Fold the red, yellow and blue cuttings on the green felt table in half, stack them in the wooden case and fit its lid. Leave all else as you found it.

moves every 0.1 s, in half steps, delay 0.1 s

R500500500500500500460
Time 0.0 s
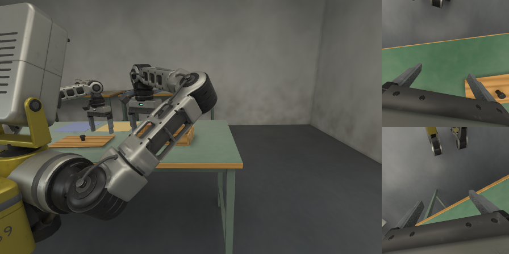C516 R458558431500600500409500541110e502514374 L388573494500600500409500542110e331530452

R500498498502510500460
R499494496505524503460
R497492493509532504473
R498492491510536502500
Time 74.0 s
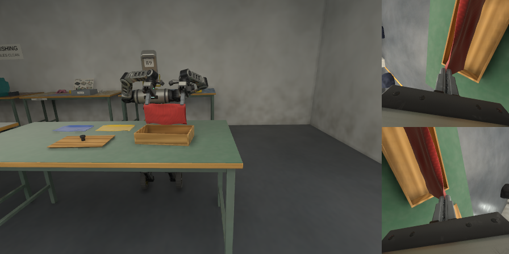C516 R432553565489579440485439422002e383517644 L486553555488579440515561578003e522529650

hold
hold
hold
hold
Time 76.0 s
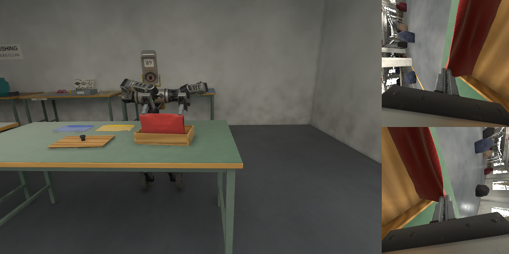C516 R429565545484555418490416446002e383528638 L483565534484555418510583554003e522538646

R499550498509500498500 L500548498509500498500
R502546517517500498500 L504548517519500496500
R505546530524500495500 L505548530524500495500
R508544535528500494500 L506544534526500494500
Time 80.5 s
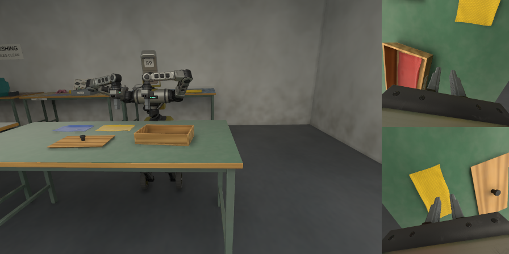C516 R365567615498598482487482402022e306528662 L421567608498598482512518598023e490514640

R408492552506498499500 L409490555506498499500
R408492552506498501500 L411490557
R408490552506498501500 L411490557504498501500
R408490552506498499500 L411490557506498499500
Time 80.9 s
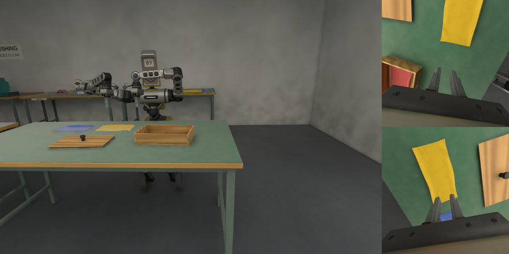C516 R345565626499599486489486402022e294536678 L401565620499599486511514598023e473510640

R412492549506498499500 L416492552506498499500
R446496530 L447496533
R481498510
hold
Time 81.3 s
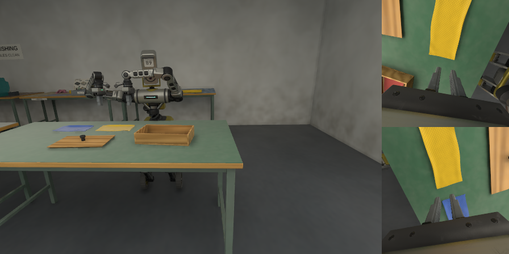C516 R328564636500599489490489401022e289544691 L384564631500599490510510599023e457509643

hold
R499536506504500501513 L499536506502500500513
R501572513508500500500 L499572512506500499500e499520485
R501588515508502500500 L501590515508500500500e496526481
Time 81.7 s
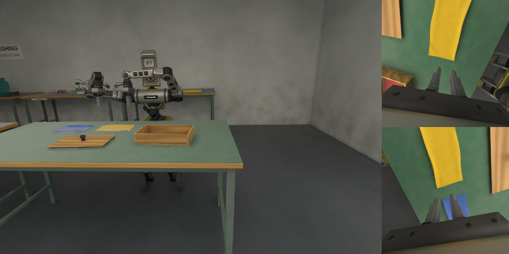C516 R328566636499600490491490401035e288545691 L384566631499600490509510599030e457510642

R500588516508502500500 L500586516508500500500
R500586516508500500500 L500586516508500500500
R501586515509500498500 L501586515508500500500
R502580511506500499500 L502582511
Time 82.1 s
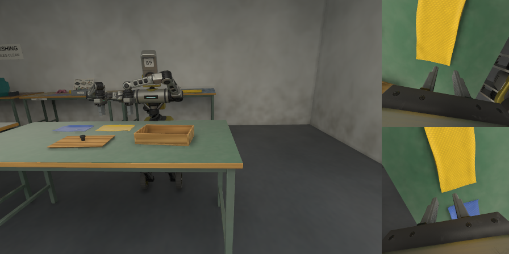C516 R328585640499600497490497401035e287552696 L384585634500600496509504599036e456517637

R500572508504500499500 L500572508504502501500
R501556504 L499558506
R500544502 L500544500
R500532500 L500532500
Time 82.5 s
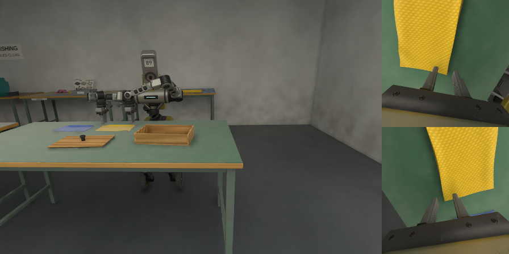C516 R329602642500600501490501401035e287556700 L384602636499600500510500599036e453525633

R500524500 L500522500
R500512500 L500512500
hold
R499506496 L501504496
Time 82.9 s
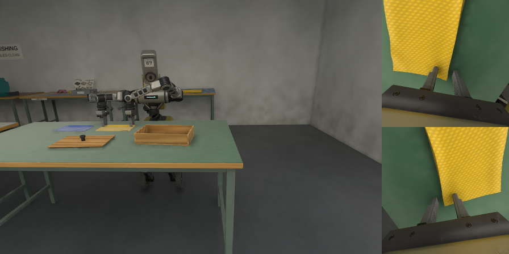C516 R329605642500600500490500401035e287556700 L384605636499600500510501599036e453526633

R498506489 L500504490
R499506485 L499504485
R499506485 L500504484
R498506489
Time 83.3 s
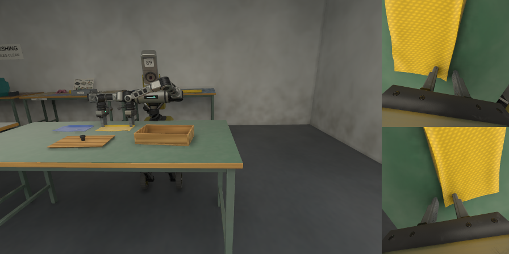C516 R328605640500600500490500401034e287556699 L384605635499600500510501599035e453526633

L499504494
hold
hold
R499506498500500500466 L501504496500500498465
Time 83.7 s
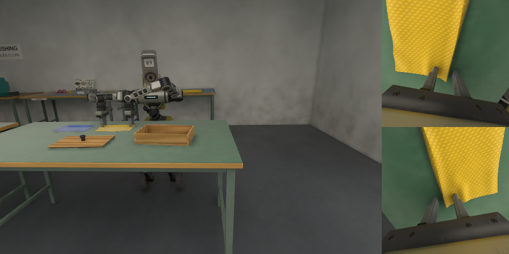C516 R328605639500600500490500401034e287555698 L384605634499600500510501599035e453527633

R499506496 L499504494
hold
R499506498 L499504494
hold
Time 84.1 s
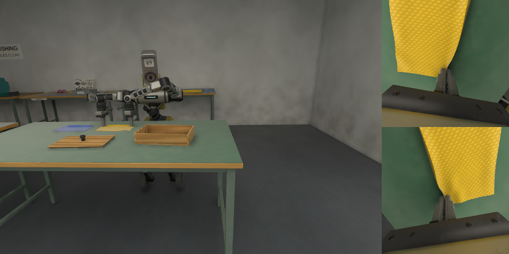C516 R328606639500600500490500400003e287555698 L384605634500600500510500599003e452527633

R497506493 L500504492
hold
hold
hold
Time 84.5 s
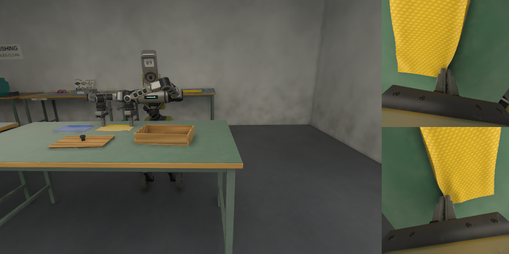C516 R328606639500600500490500400003e287555697 L384605633500600500510500599003e452527633

R497468479491502502500 L499468477489498502500e505474512
R495430460481502502500 L498430456481498504500e509452523
R495410450473500502500 L495410450474500504500
R494412447470500503500e504478491 L494412447470500503500
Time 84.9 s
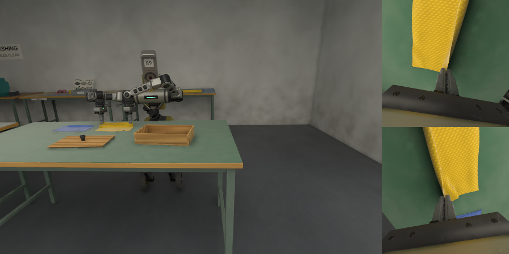C516 R328596633499600491489491401002e287554696 L384596627498600491509509599003e454522635

R494414447470500503500e502476490 L494412445469500501500
R495412450470500503500e503478488 L495410450471500501500
R496410458472500504500e503480488 L496408458473500502500
R499408463475500502500e506474485 L499410463477500503500
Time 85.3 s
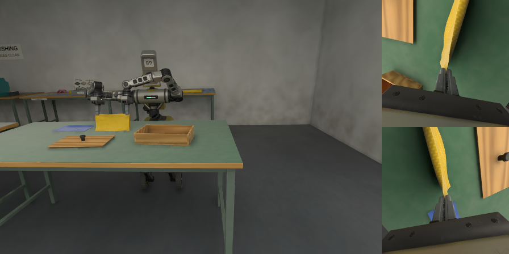C516 R327577622497595470490470405002e288550693 L383577616497595470509531595003e455512641

R512418466479500501500 L512420466481500504500
R531436466483500502500 L529436466483500502500
R554460463489502504500 L552460461487502501500
R571480459493502503500 L572480457492502500500
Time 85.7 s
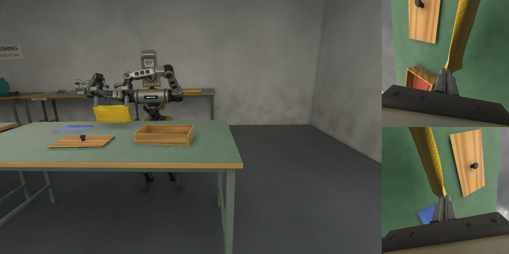C516 R331561615495590457490457410002e289543688 L387561609495590456509544589003e459506646

R584492456494502501500 L583492454496502501500
R586494457e537454437 L585494454496500501500
R588494459494500499500 L587496455496500499500
R588494459494502501500 L585494454496502499500
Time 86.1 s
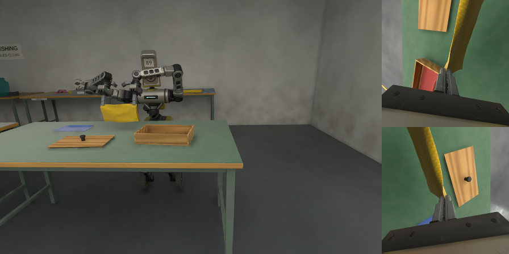C516 R349559606494589454489454412002e296534675 L404559599494588453509547587003e475505644

R588496457494502501500 L585494452496502501500
R586494457 L587494453494502501500e571512511
R586494457496500501500 L587494455e567514514
R586492457494502501500 L585492454494502501500e565518513
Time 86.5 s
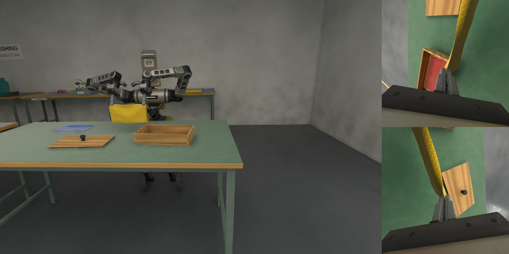C516 R367558597493587451488451414002e308526661 L423558589493586450511551586003e491508645

R588494457494502501500 L587496455
R588494459494502501500e578476455 L587496455496502501500
R586494457494502501500e581478462 L585494454494500501500
R586492457494502499500 L585492454494500499500
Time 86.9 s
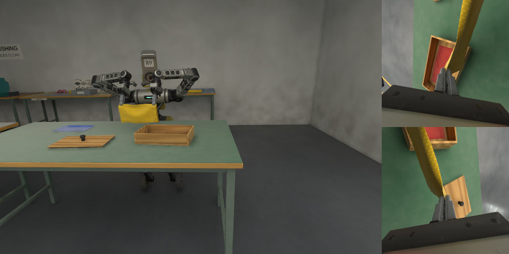C516 R386556587491585448487447416002e325520649 L442556579491585447512553584003e505513648

R588494459494500499500 L585492454494502499500
R588494459494500501500 L585494454496502501500
R588494457494502501500 L587494455496502501500
R586494457494502501500 L587494453494502501500e530520511
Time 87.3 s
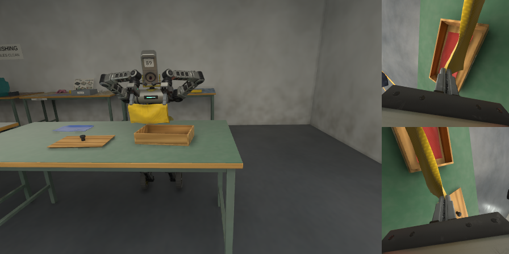C516 R405555578491583445487444418002e344518642 L460555569490583445512556582003e515519650

R586494457 L585494452
R586492459494500501500 L585492454494500501500
R586494459494502501500 L584494456494502501500
R579494459494502501500 L579494459
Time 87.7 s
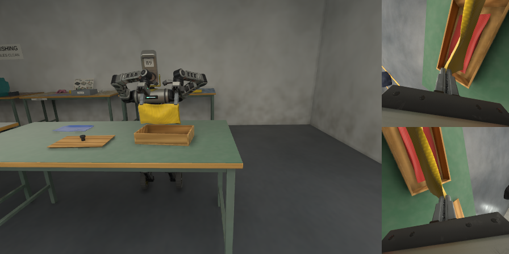C516 R424554569490581443486442420002e366520638 L478554560489580441513559579003e520523652

R552496473 L550496473
L517498490498500500500
R499498498
hold
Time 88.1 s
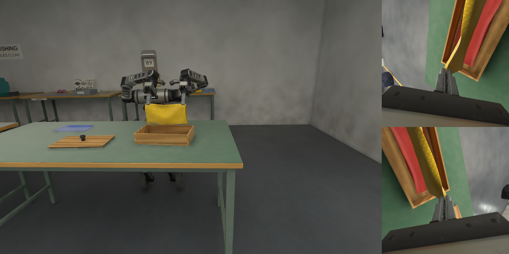C516 R433553565489580441485440421002e383524640 L487553555489580440514561578003e522526652

hold
hold
L500500500
hold
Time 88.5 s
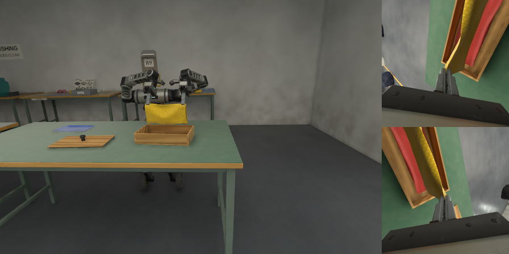C516 R433553565489580441485440421002e382524640 L487553555489579440514561578003e522526652

hold
hold
hold
hold
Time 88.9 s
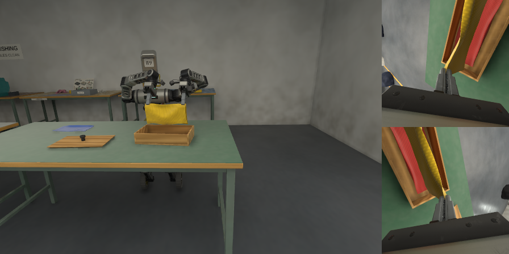C516 R433553565489580441485440421002e382524640 L487553555489579440514561578003e522526652

hold
hold
R495510478489500504500 L497510479489500502500
R489520458478500505500 L492520457478500505500
R488524448472500504500 L490526446474502504500
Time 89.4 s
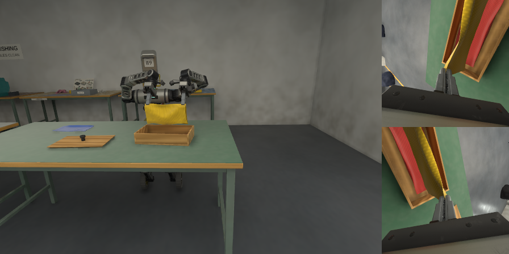C516 R433554563488578439486438423002e382524639 L487553553489578438514563576003e522527651

R489522450472500504500 L492524447472502504500
R489526450474500506500 L492524449472500504500
R488530448474502506500 L492530447474500504500e495518486
R488536448474502504500 L488538446476502505500e490520481
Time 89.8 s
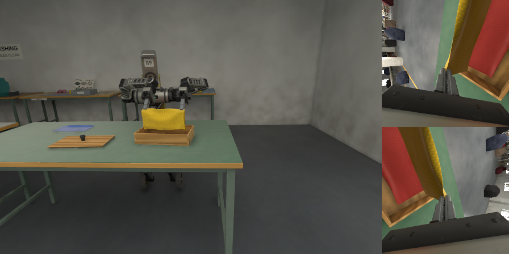C516 R430559552486564425488423437002e380528637 L485559542486564425512577563003e522532649

R489542452479500503500 L491544451478500505500
R495548470491498502500 L496548472491500502500
R501550494506500499500 L499548496506500499500
R504548517517500496500 L503546515517500496500
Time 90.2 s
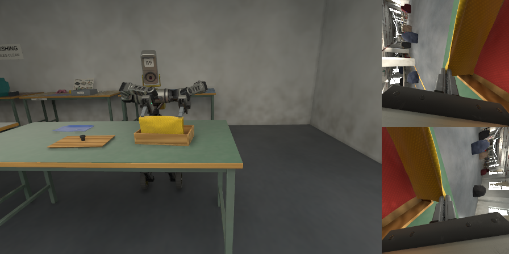C516 R428568543484553417490415448002e381535635 L483568532484554417510584553003e520537645

R505546530524500495500 L506548528524500495500
R504544534526500496500 L506544536526500496500
R508544537528500494500 L507542539528500494500
R508542537528500494500 L508542537528500494500
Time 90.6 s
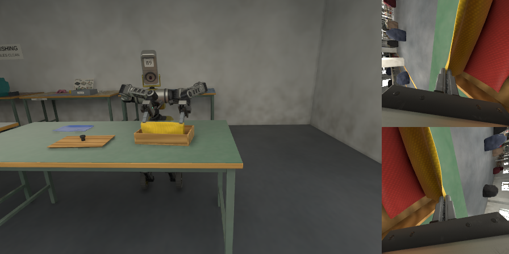C516 R429578548486566426488425435002e381537634 L484578537486566426512575565003e521538644

R508540537526500494500 L506540536526500494500
R507540539526500496500 L507540539526500494500
R507538539528500496500 L507540539528500496500
R507538539528500496500 L507540539528500496500
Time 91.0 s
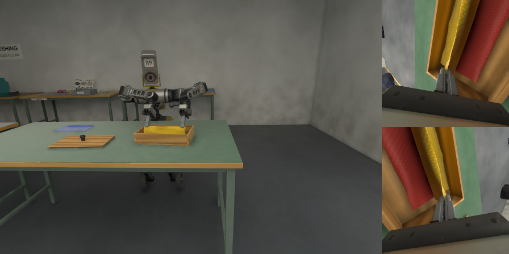C516 R431587556489579440485439422002e380540633 L486587546489580440515561578003e521538644

R507538539526500494500 L508538537526500494500
R504532534522500495500 L506532534522500495500
R504526528517500496500 L506526528519500496500e495498497
R505522524515500497500 L505522522515500497500e496496499
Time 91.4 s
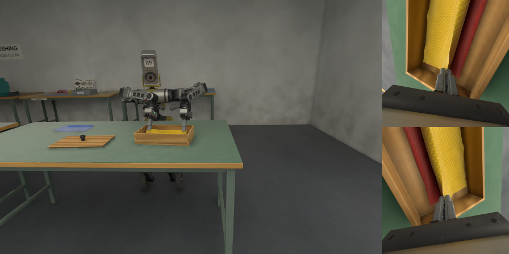C516 R432595564492589456483455412002e379543632 L487595553492589456517545588003e520539644

R504516517511500498500 L504516517509500498500
R504508511 L502510511504500499500
R501504504502500500500 L501504504
L500500500502500500500
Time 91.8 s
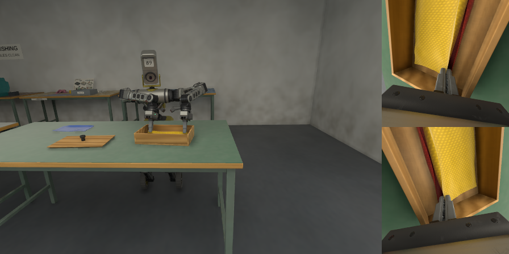C516 R433598568493593463483462409002e379544632 L488598557493593463517538591003e520539644

hold
hold
hold
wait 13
R500500500500500500520 L500500500500500500520
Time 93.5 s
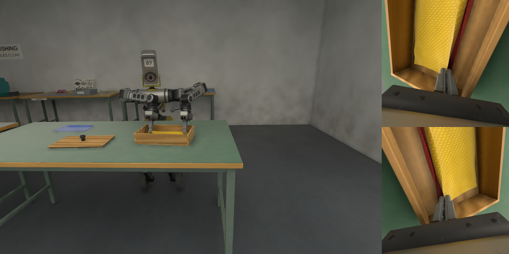C516 R433598568493593463483463409002e379545632 L488598557493593464517537591003e520539643

hold
hold
hold
R500498502 L500498502
R503468513502500499500 L503466513502500499500
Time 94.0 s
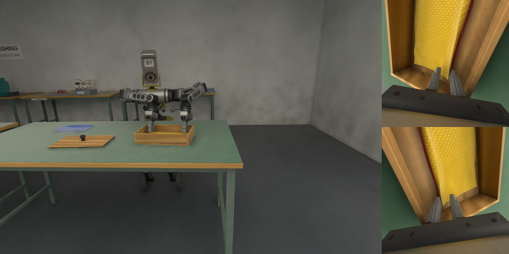C516 R433598568493593463483463409022e379545632 L488598557493593464517537591023e520539643

R506428526507500497500 L504426526507500497500
R505402532509500498500 L502402533509500498500
R501402531511500498500 L498402534511500498500
R476426523511496498500 L474426531511496498500
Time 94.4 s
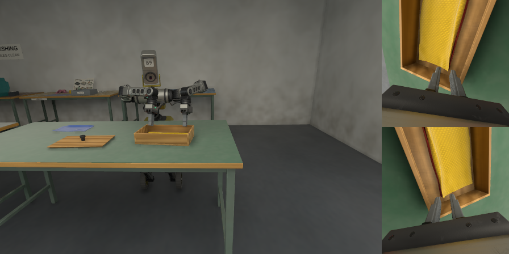C516 R433583573494594468482467407022e379535634 L489583563494595468518533593023e521532647

R443452513508490500500 L441452531508490500500e474462498
R415474503508486500500 L415474531506486499500
R405484500508484500500 L404482533506484499500
R402488499506484501500 L398488531506482499500
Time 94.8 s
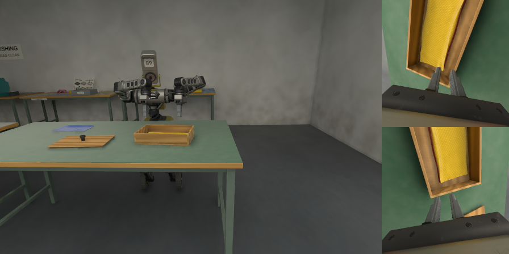C516 R423573576496596473488472405022e368532633 L478573569496596472512528595023e516526646

R401488501506484501500 L396490531506482501500
R401488501506482499500 L396488531506484501500
R400490499506482499500 L398488531508484502500e434472482
R400490499508484502500 L398488531508484502500e430472483
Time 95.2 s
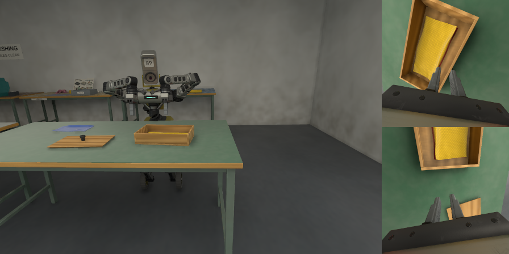C516 R402571576499597476501476403022e348531634 L456571576499597476499524597023e505521642

R402488499508484502500 L398488531506484501500
R402488499506484501500 L398488531506484501500
R400490499506484501500 L398490533506484501500
R401488501506484501500 L398490531506482501500
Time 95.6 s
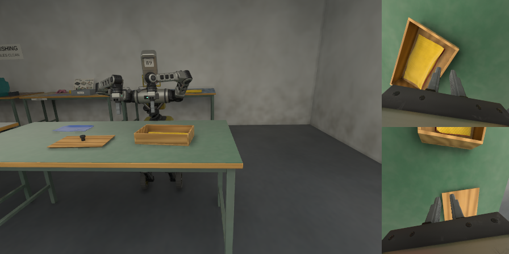C516 R380568575501598481513481403022e334532638 L434568582501598481487519597023e489516638

R401488501506484501500 L398488531506482501500
R400488499506484501500e464498522 L398488531506484499500
R400488499508484500500e470496522 L398488533506484499500
R402488499508484502500 L398488533506484501500
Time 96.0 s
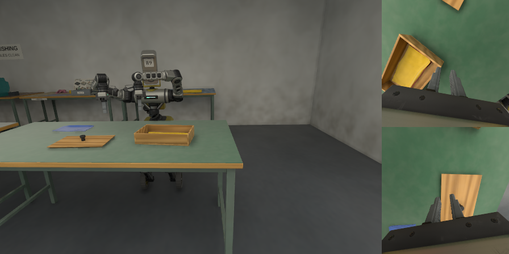C516 R356566575503599486526486405022e322533644 L409566590504599487473513595023e465515637

R403490500506484501500 L400488530506484501500
R434492501504488501500 L431494521504490501500
R473496500 L471498510
hold
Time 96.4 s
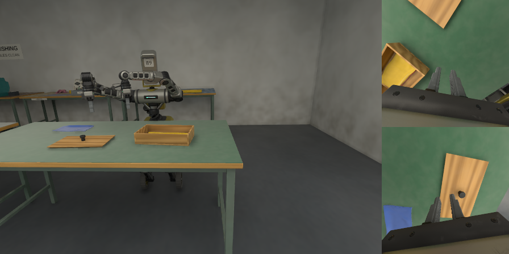C516 R340564575504599491535490407022e319533646 L392564596504599491465510593023e451517639

hold
B499500500
B497500505
B493500516
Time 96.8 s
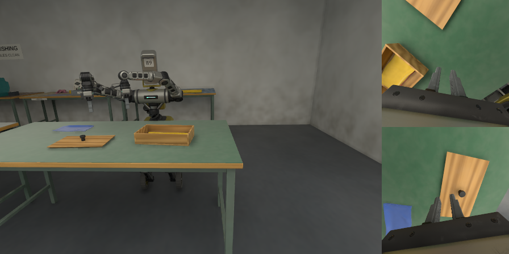C516 R340564575504600491536490407022e320533646 L392564596504599491464510593023e450517639

B488500530
L502500499 B482499542
R504498501 B477499553
L502500500 B473498562
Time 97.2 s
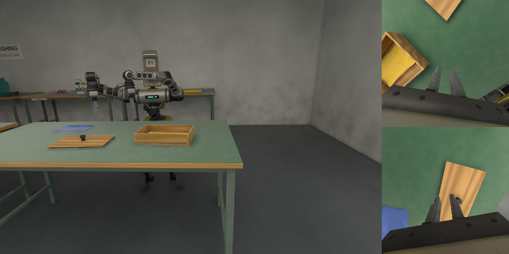C516 R351564574504600491543490410022e325533643 L401564599505599491457510590023e456517646

L504500501500498500500 B470498570
R500500500 B468498574
B468498576
B468498575
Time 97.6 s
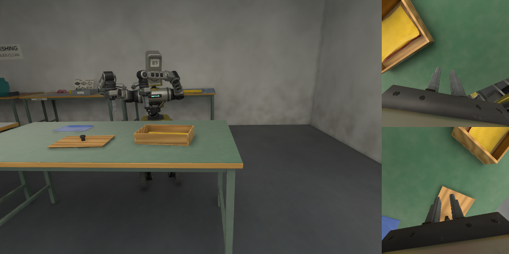C516 R380563576506600492560490421022e341533639 L424564610506600492439510579023e469517668

B470498572
R500500500 B472498566
L498500500 B475498558
B479499548
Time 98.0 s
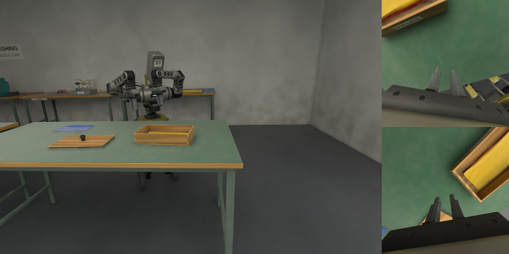C516 R409563585507600494576490435022e358533637 L446564628508600494424510564023e476517693

R498500500 B485500537
B490500524
R499502498 L499500498
R496500499 L496500499500502500500 B493500495
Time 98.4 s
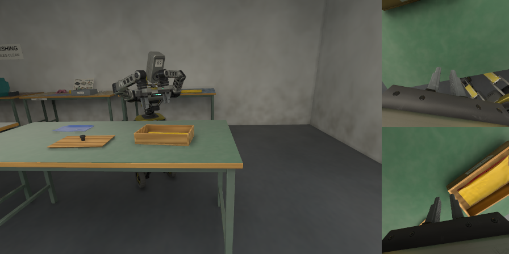C516 R425563592508600495583490445022e367533638 L455564639508599495417510554023e478517708

B482500482
B466501469
R495496503 L495496503 B453502458
R496498501 B444503449
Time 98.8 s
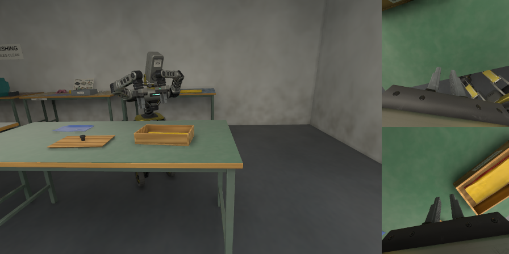C516 R413564597508600494580490441022e358533646 L446564642508600494420510559023e472517711

B440503445
B439503444
R500500500 L500500500 B443502447
R500500500 B450502454
